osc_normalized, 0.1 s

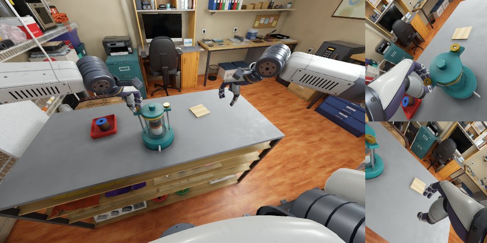R 525 -339 243, 0 1 -100, 99 17 0, 51, tips 15 14 125, 24 79 125, 6 80 125, -10 40 66, -21 40 59. L 587 68 227, 0 1 -100, -92 39 1, 17, tips 16 -31 124, 24 -63 125, 6 -64 125, -10 -42 56, -22 -42 51. Base. Camera 128 -21 567, 68 -18 -71, -26 -97 0

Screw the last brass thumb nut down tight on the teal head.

[0.000, 0.000, 0.000, 0.000, 0.000, 0.000, -0.05, 0.000, 0.000, 0.000, 0.000, 0.000, 0.000, 0.000, 0.000, 0.000, 0.000, 0.000, 0.000, 0.000, 0.000, 0.000, -0.001, 0.002, 0.000, 0.002, -0.003, -0.235, 0.95, 0.000, 0.000, 0.000, 0.000, 0.000, 0.000, 0.000, 0.000, 0.000, 0.000, 0.000, 0.000, 0.000, 0.000, 0.000, 0.000, 0.000, 0.000]
